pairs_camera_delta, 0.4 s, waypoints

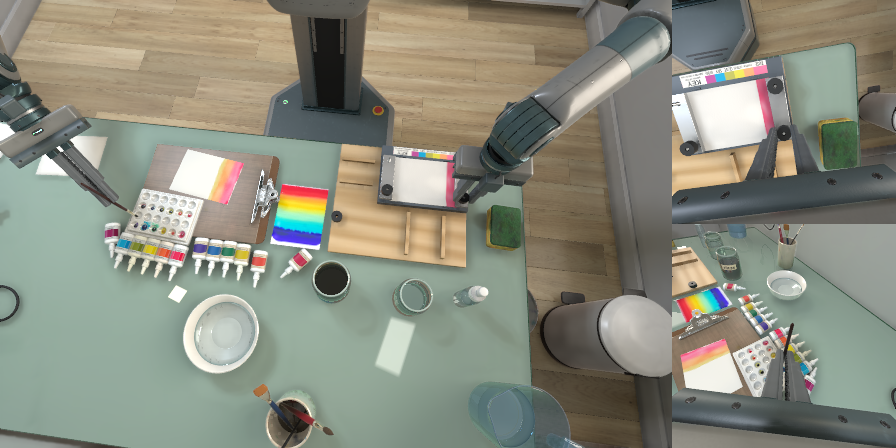R -450 -52 686, 43 74 52, -78 59 -19, 5. L 287 -62 772, 1 31 95, 99 13 -5, 23. Base. Camera 770, -1 -32 -95

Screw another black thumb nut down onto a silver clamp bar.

R: position x=+0 y=+0 z=+0 grip=-5 | L: position x=+0 y=+1 z=+3 rotation rx=+0.3 ry=+20.0 rz=+61.1 grip=-10 | base forward=+0 left=+0 turn_left=+0.0
